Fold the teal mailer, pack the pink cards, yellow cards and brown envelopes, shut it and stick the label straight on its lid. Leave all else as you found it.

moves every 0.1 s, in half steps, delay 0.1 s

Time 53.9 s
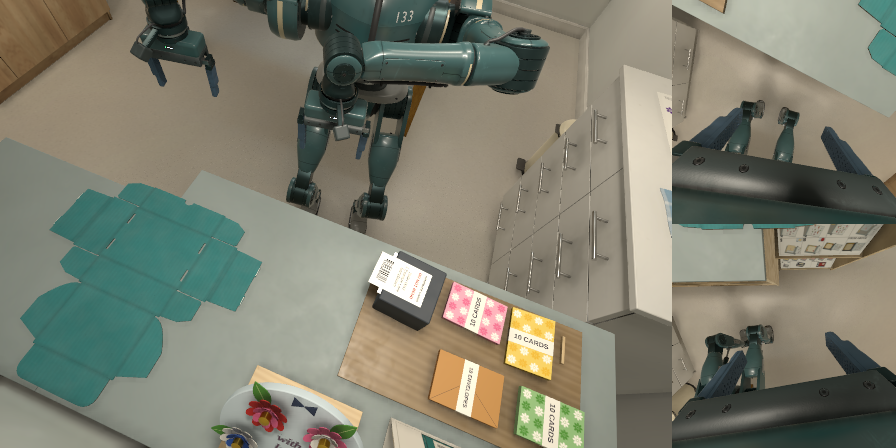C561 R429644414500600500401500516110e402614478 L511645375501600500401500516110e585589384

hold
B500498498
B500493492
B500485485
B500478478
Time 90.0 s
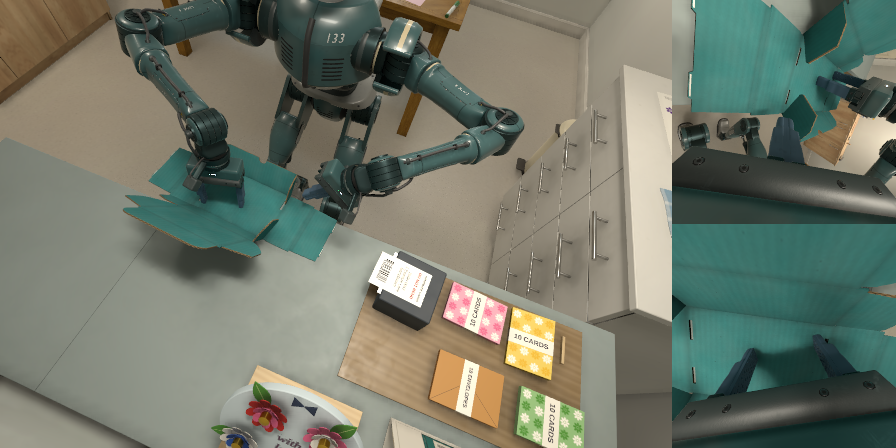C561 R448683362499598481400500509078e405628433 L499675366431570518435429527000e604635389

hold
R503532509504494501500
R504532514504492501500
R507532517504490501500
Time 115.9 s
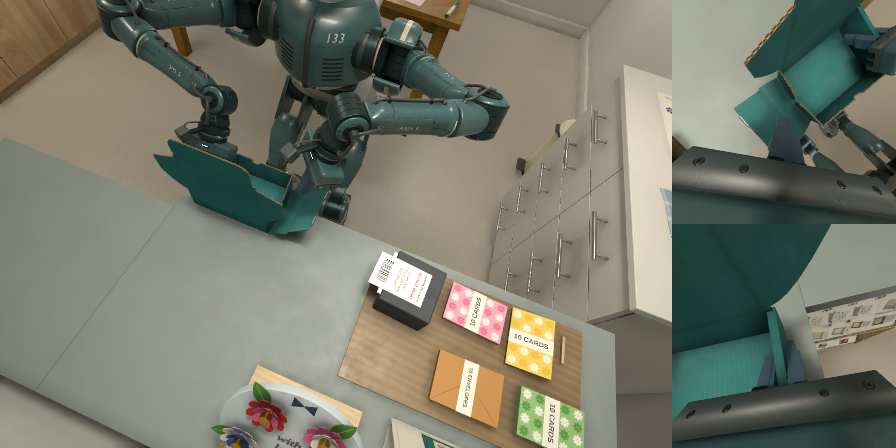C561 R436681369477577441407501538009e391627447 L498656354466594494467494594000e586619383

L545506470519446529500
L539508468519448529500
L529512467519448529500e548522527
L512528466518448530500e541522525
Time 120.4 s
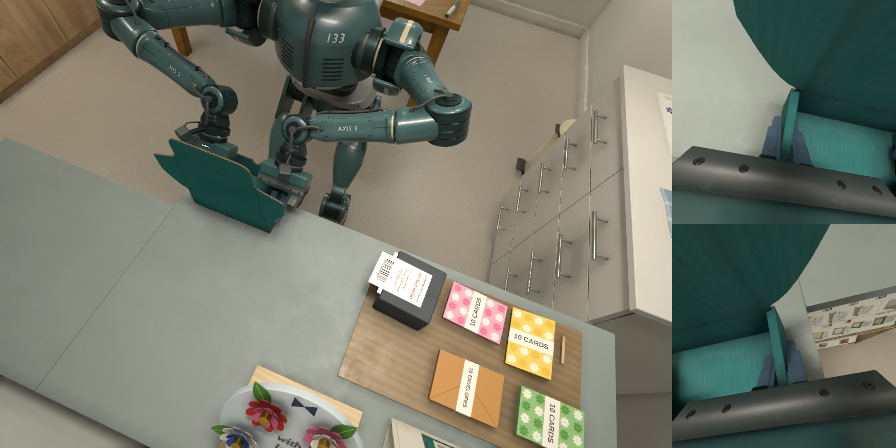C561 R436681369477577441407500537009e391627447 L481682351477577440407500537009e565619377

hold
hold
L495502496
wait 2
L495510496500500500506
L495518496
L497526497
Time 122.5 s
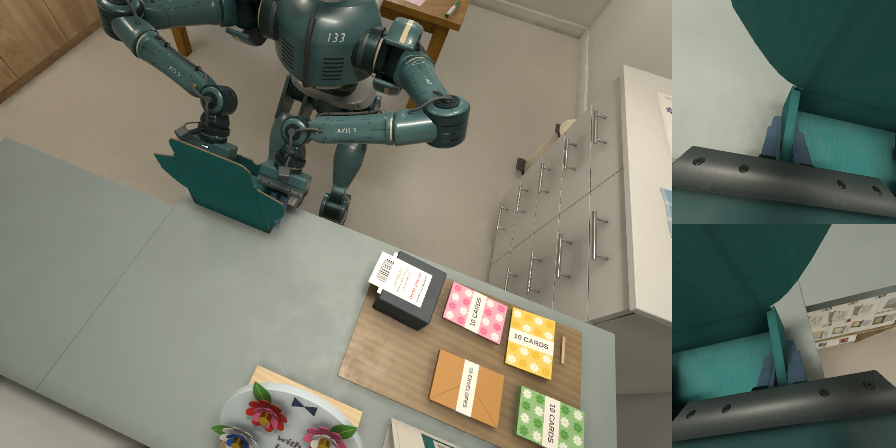C561 R436682369477578442407501537009e391627447 L480683351477577441407500537010e565620377

R499506498 L502470507500500500500
R499502498 L506448514502500501500e511468512
R499496498 L509436517510500503500e523462515
R501490496 L514434517515500505514
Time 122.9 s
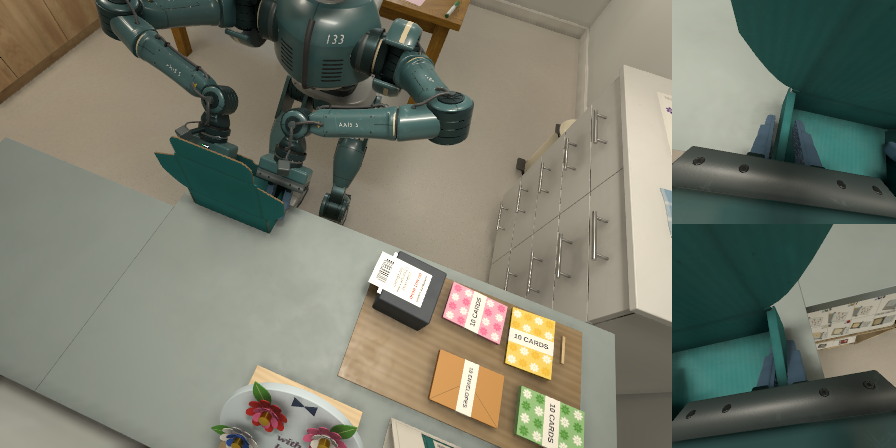C561 R436681369476577441407500537009e391626447 L481677353478579443407500537026e566616379

R506488487 L523440507518502501500
R514490475 L533448495518506497500
R526496454 L552456474515516492500
R537500434 L570462454511528484500
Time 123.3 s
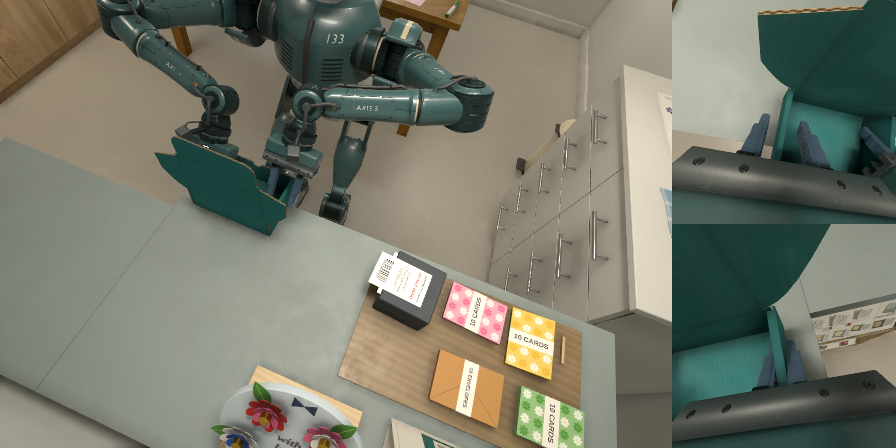C561 R437679366476577441407500538009e393625445 L486664354476586454408495538040e574612382

R545502420 L583470439507538475500
R548502416498500499500e568506441 L592478438505546470540e542506513
R547502420e568506447 L592490465504552474540e549510517
R540500429498500499500e563510456 L587496495504556478540e556516521
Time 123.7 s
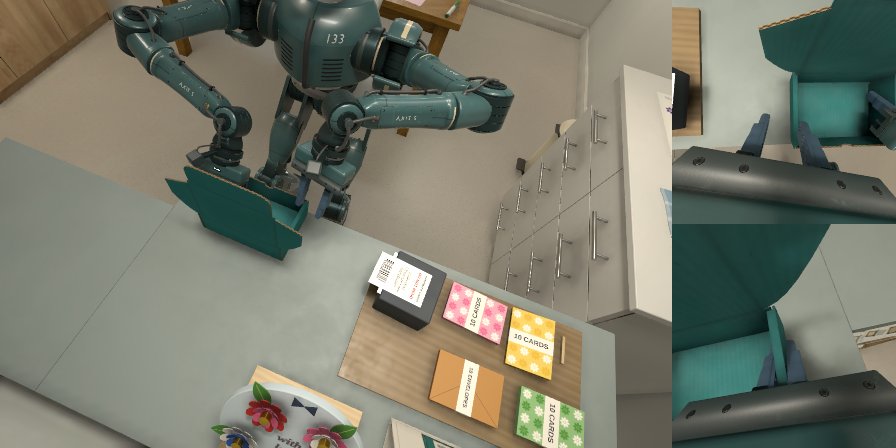C561 R446679349475577441408499538009e406626432 L504656343480592467421505561044e586614384

R531504447 L584498506506558481540
R519508464 L583498508505556483540
R510510482 L585500509505556483500
R503510497 L585500509508556481500
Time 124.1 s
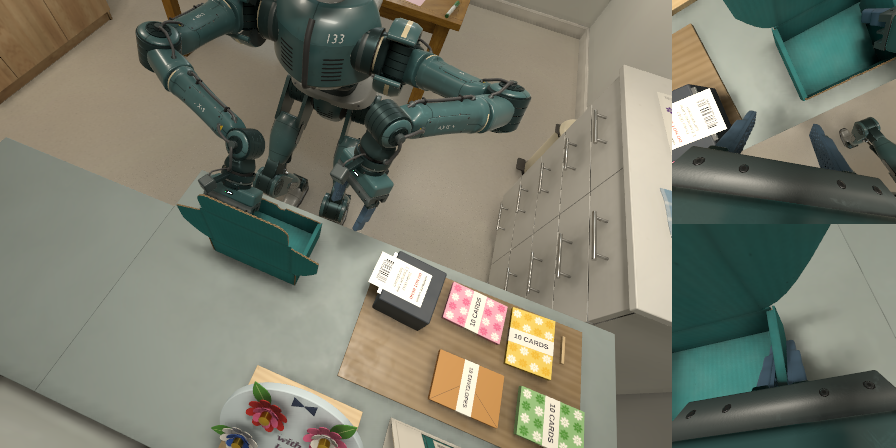C561 R453680337475577441408499538009e417629425 L523655343482596479455511589080e598618389

R500512500 L585500509508556481500
R498510499500500500517 L583502508508556481500e531508522
R498504499500498500500 L585500509505556483500
R498496499 L583498508505556483500
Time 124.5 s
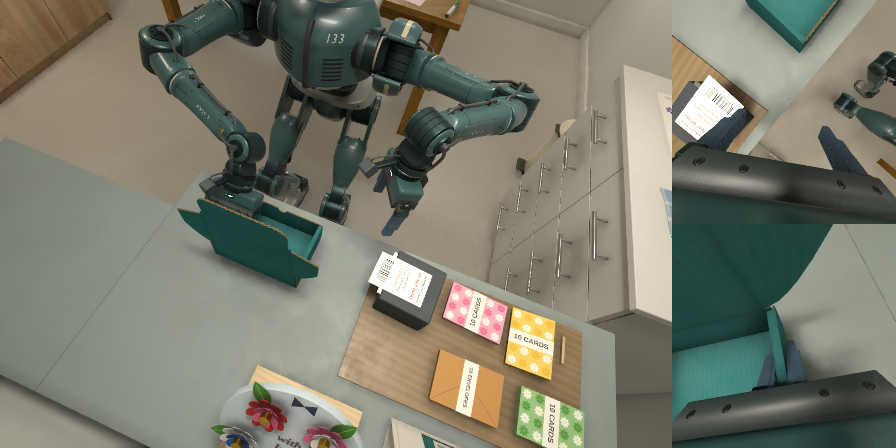C561 R453681337476577441408500538009e417630424 L542655345488599491498508600102e606621394

R500474506502498501500 L585500509508556481500
R504450514505498497500 L579500507507552483500
R506428523510498488500 L549500504503532489500
R505422526514500481500e487462517 L516500501
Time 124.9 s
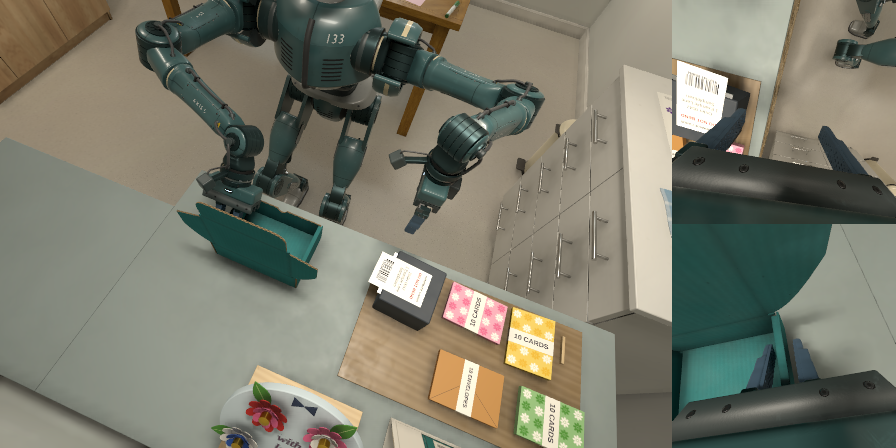C561 R453677338477578442407500537026e416627425 L558655347497600499534502594102e611624398

R502442530513500485500 L500500500501502498500
R502470536511500493500
R498484541507500498500
R491488543506500500500
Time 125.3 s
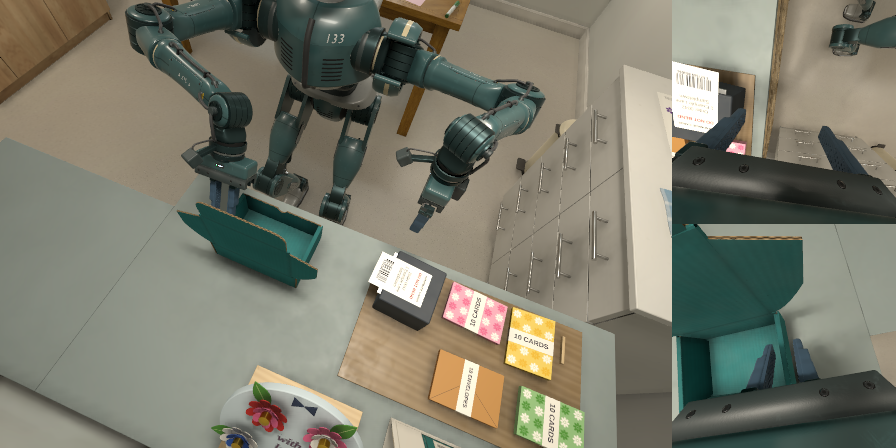C561 R454663344486585449407507536026e413621429 L562655347500600500544500590102e611624398

R486490546506500500500
R483492549506500500500
R475492555504500499500
R470492558504500499500e459490538
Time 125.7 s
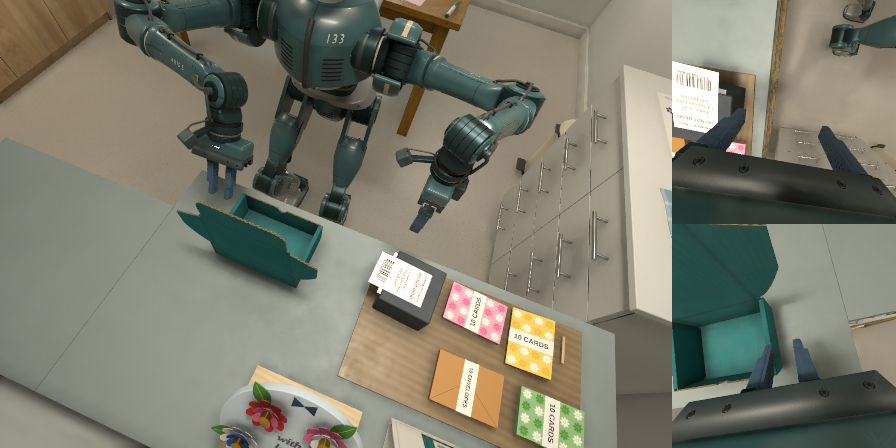C561 R452660355487587453407505537026e407619434 L562655347500600500544500590102e611624398

R467492561506500500500e458490542
R464494564506500500500e457492546
R456494568504500499500
R451496573504500499500
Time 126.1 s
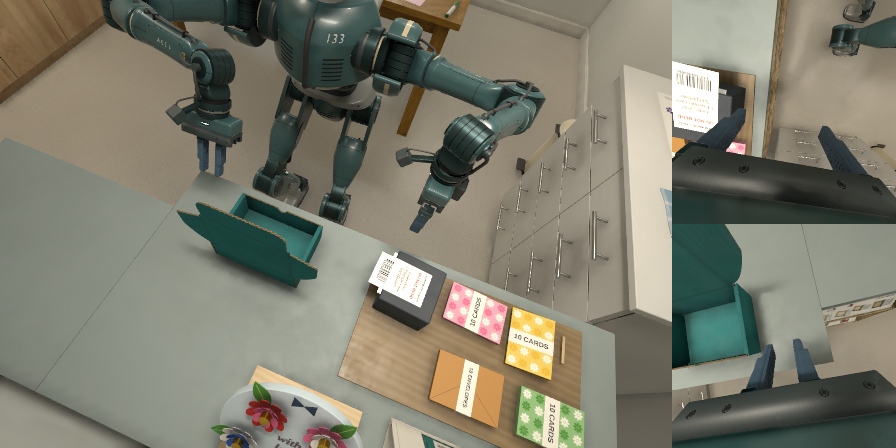C561 R446658367487589456407505537026e397617443 L562655347500600500544500590102e611624398

R448496576
R443496579504500501500
R439496584
R434496589504500501500
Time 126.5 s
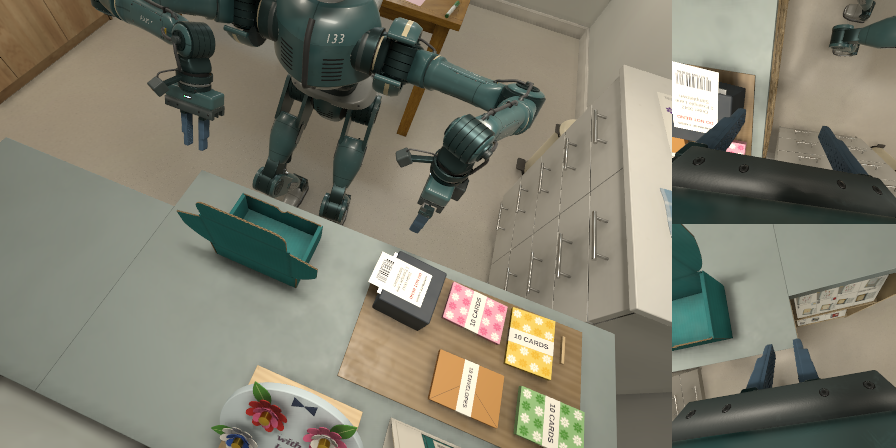C561 R433657386487590458407504537026e385619458 L562655347500600500543500590102e611624398

R428498593504500501500e462518606
R425500596504500501500e467526617
R422498600503500503500e475534626
R419498603
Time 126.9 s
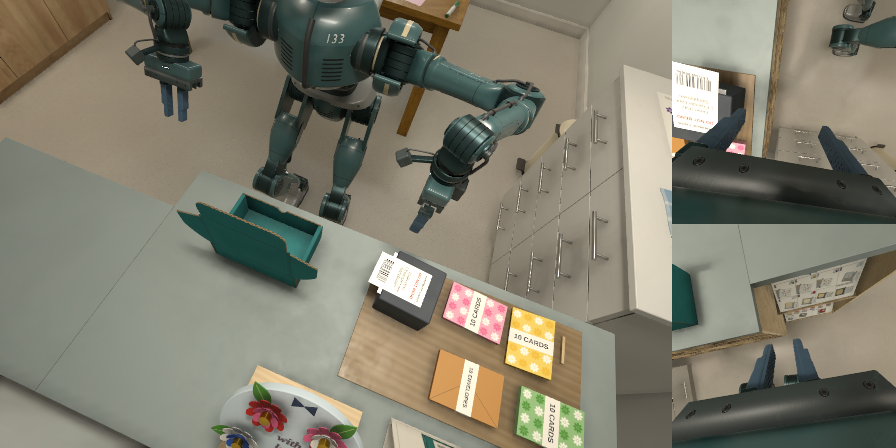C561 R418657406487590459407503537026e376624482 L562655347500600500543500590102e611624398

R415500608503500503500
R417500602
R447500564
R481500521
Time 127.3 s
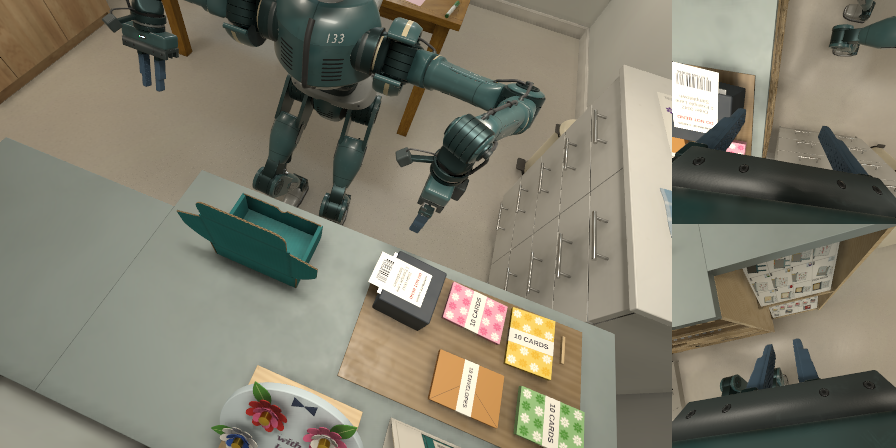C561 R402657426485590460407501537026e376636512 L562655347500600500543500590102e611624398

hold
hold
hold
R500500500
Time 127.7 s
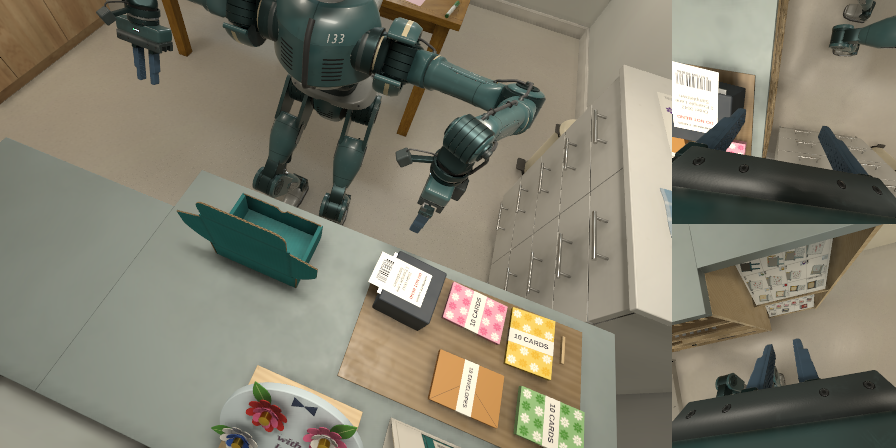C561 R398657432485590460407500537026e376637515 L562655347500600500543500590102e611624398

R500498500 L502500501
R499498502 L503498503
R499498502
hold
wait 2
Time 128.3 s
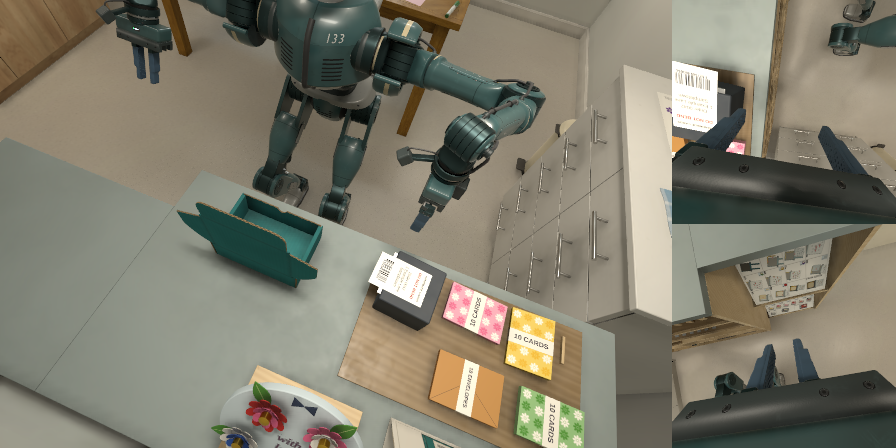C561 R398656432485591460407500537026e377637515 L562654348500600500544500590102e612624398

B501502500
B503506500
B506511500
B509516500
B512520500
